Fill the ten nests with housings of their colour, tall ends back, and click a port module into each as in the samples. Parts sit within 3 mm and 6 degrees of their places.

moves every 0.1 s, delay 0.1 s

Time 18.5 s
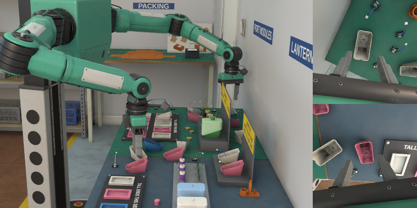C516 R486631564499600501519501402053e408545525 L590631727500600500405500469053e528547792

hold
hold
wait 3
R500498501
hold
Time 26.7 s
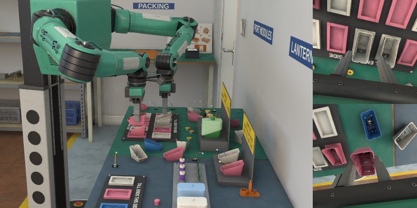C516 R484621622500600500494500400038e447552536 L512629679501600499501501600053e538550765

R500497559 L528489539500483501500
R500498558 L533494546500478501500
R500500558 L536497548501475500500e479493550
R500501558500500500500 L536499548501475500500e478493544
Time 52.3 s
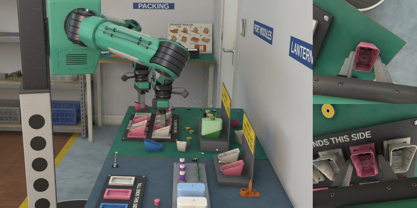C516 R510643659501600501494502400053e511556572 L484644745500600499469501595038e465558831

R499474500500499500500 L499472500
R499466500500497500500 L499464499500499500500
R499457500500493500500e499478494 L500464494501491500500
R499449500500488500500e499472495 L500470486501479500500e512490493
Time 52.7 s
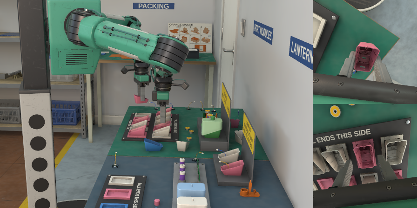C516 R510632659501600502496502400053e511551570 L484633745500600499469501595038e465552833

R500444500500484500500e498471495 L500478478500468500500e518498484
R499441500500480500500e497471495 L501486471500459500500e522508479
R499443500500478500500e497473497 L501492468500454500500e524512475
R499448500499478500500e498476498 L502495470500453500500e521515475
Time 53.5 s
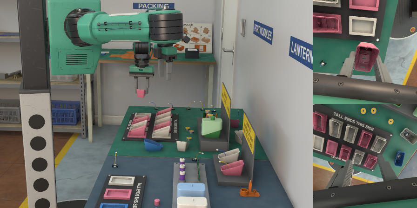C516 R511588659500600502549501413053e507529565 L486622723500600500400500505038e481558815

R542485487500477500500 L502500473500452500500
R549491484500473500500 L501501472501452500500
R552494483499471499500e500500500 L500502470501453499500
R553496483499471499500e503498503 L500504469500454499500
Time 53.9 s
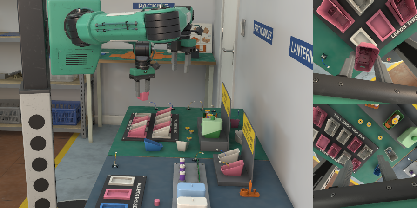C516 R529582653499600502576502435053e505529563 L486622710499600500422500437038e486568803

R554498484500472499500 L500508472499458499500
R554500484500472498500 L501511475500464499500e502520475
R554501483499472498500 L500513482500473500500e500516481
R554502483499473498500 L499513490500482500500
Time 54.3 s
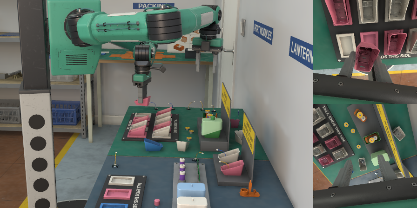C516 R553581645499600501596502473053e507529565 L487626697500600500475500403038e489578790

R552506485500476498500 L499509497499490499500
R548510486500479499500 L499503500
R539516488499482499500 L499500501500499500500
R529523491499485498500
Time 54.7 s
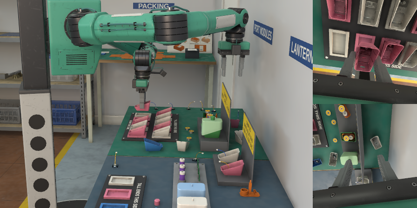C516 R576584637499600501600501510053e512531571 L487630694500600500493500400038e488582788

R518529495500488498500
R507533499500490499500
R501529500499492499500e504509505
R499521501499495499500
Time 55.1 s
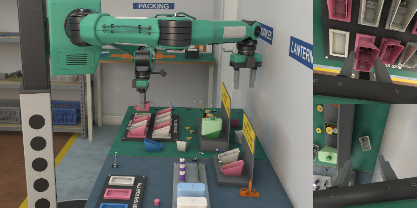C516 R585596634499600501596501529053e515536574 L487630694500600500494500400038e488582787

R498512501500497499500
R498505501
hold
R499498501500500500500
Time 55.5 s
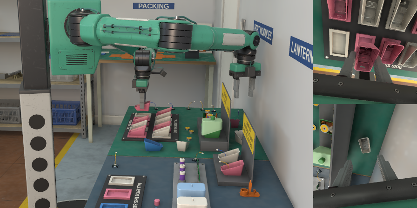C516 R585603634500600500594500534053e515537574 L487630694500600500494500400038e488582787

hold
hold
hold
R498498502
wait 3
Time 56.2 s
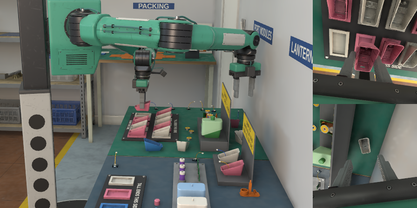C516 R585602635500600500594500534053e515537575 L487630694500600500494500400038e488582787

R500504496500500501500 L497509502500499499500
R501511492 L496519503501498498500
R501516492499500502500 L497524503
R500519493498500503500 L498523501
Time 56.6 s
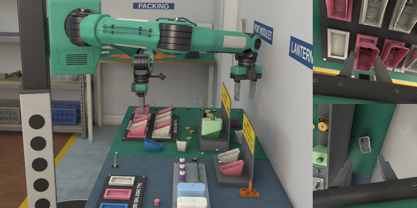C516 R586606632499600500594501535053e515538574 L486636695501600501496501400038e487584788

R499521496498500503500 L499518501
R499522498499500502500 L499511501
R499522500
R499521500
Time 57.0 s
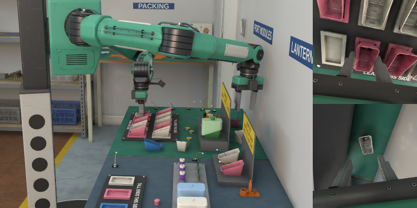C516 R586616630494600498594506534053e516542576 L487642695502600501496501400038e484588788

R498521500
R498521501
R499522501
R499522501
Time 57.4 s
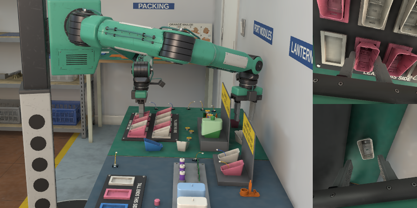C516 R586626630494600498594506535053e517547578 L487642695502600501496501400038e484588788

R499521501e505508508
R499521501
R499521500
R499520500
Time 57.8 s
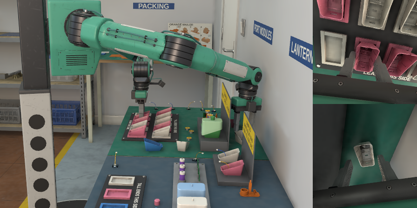C516 R586636630494600498594506535053e518550580 L487642695502600501496501400038e485588788

R499516501
R498512501
R498506501
hold
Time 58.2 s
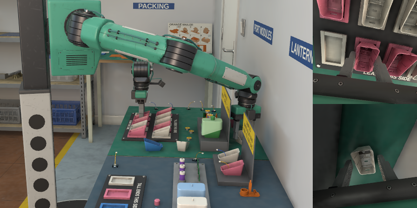C516 R586644630494600498594506535053e519554582 L487642695502600501496501400038e485588788

hold
R499498500 L499499501
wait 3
R499498501500500500483 L499499500500500500515
hold
hold
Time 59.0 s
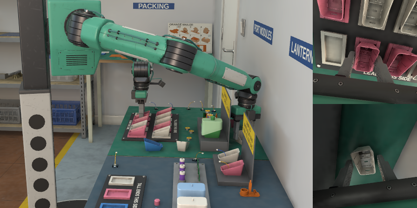C516 R586644630494600498594506535040e519554582 L487642695501600501496501400052e485588788

hold
hold
R499491500 L498492501
R499480501 L499482501
R498472501 L501474502500499500500
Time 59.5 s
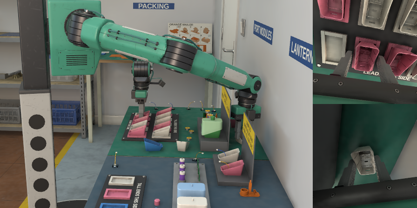C516 R586642630494600498594506535038e519554581 L486641695501600501496501400053e485588788

R498467501 L505469503500498500500
R499465501500502500500 L515471508500495500500
R499465500500504500500 L526477514500492500500
R499465501500505500500 L537484520500488500500
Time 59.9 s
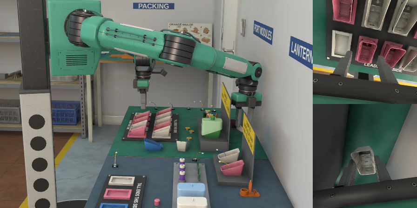C516 R586629630495600498594506533038e517548578 L490629697501600501499501400053e487583789

R499465501500506501500 L546489524500485500500e499486518
R499465501499507501500 L551493527500482500500e498487517
R499465501499507500500 L553495527500480499500e498491513
R499466500500507500500 L553497527500479499500e498494509
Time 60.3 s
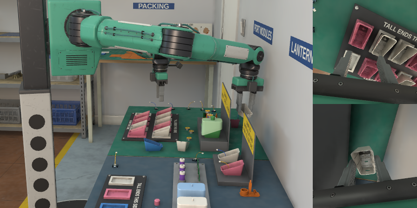C516 R586614631494600499597506525038e517542576 L510624707500600501522501402053e487577796

R498466500500508500500 L553498527499478500500e500495504
R497465502500508500500 L553499527499477500500e502494501
R495466504500508500500 L553500528500477499500
R487470511500510500500 L554501528500478499500
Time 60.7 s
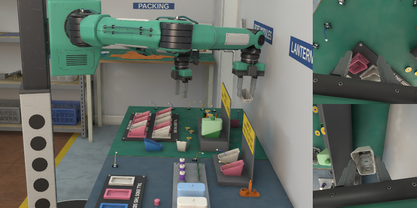C516 R586599631494600499599506513038e516537575 L534623719499600500553501415053e487574799

R477476519500511500500 L553502526500480499500
R465482528500514501500e498492498 L551504526500481499500
R456487535500517501500e498492498 L549507525500483499500
R452493539500519500500 L543512522500487498500
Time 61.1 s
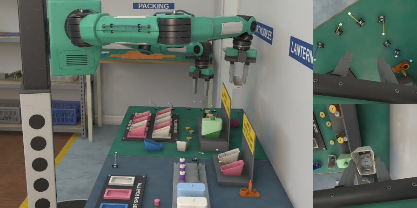C516 R577589639494600500600506495038e514532573 L558624731499600500577501436053e490572795

R451496541500520500500 L533516517501491498500
R450496542500521501500 L520517511501494499500
R450497541501521501500 L509515505500496499500
R450498541501521501500e509494514 L502510501
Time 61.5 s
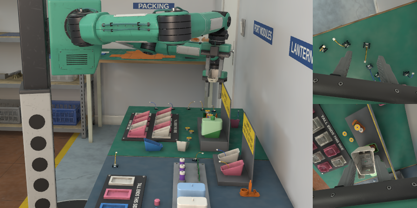C516 R556586656495600502594505465038e514531574 L573631738499600500586501449053e493571787

R449498541500522501500 Le502500497
R450498541500522501500 L499499500
R450500542500522501500
R451501541500522501500
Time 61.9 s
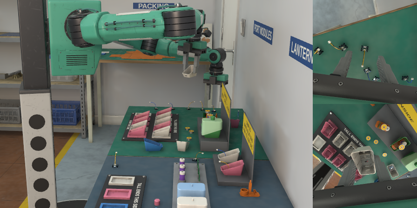C516 R534586674496600504577506437038e519528581 L574634738500600500587500451053e493572786

R451501541500521501500
R450502540500521500500
R450502540500521500500
R452503539501520501500e515495551
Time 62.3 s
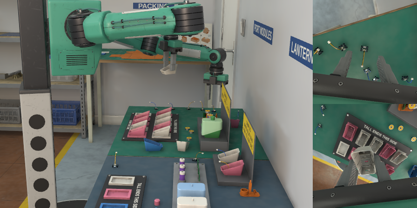C516 R513587691497600505553505415038e527526598 L574634738500600500587500451053e493572786

R454506537501518501500e512496553
R460511532500516500500e509500552
R467517526500513500500e506506545
R478526517500512501500
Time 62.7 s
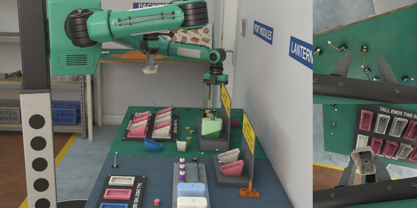C516 R494590707499600506527506404038e533523622 L574634738500600500587500451053e493572786

R488535509500511501500
R495546503501511500500
R498554500501512500500
R499551500500511500500e501534505 Le501499497
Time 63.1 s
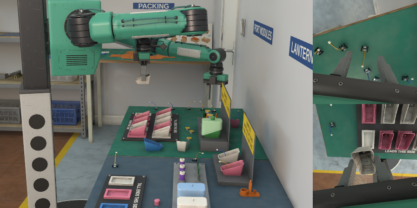C516 R488606713499600506510506401038e534533632 L574634739500600500587500451053e493572786

R499544500500509500500e499528505
R499532500500506499500
R499521499500503499500
R500510500
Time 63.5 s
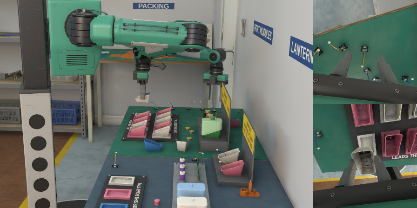C516 R488626713500600506496506400038e534546635 L574634739500600500587500451053e493572786

R499503500500501500500
hold
hold
hold
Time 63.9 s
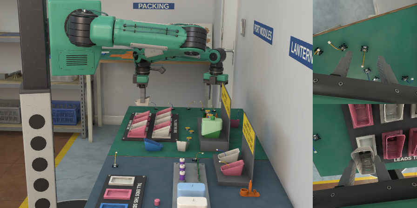C516 R488629713501600506494506400038e534548635 L574634739500600500587500451053e493572786

hold
R499499499
R500500498 L499499499
hold
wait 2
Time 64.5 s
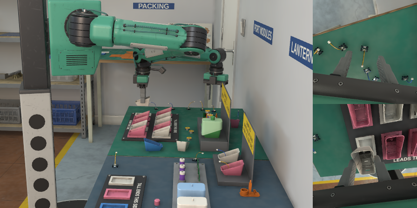C516 R488629712501600506495506400038e534548634 L574634738500600500587500451053e493572786

R500510499 L498507500500499500467
R501520498501500499500 L498515500
R501524499 L498520500
R500524500e498513502 L499521499
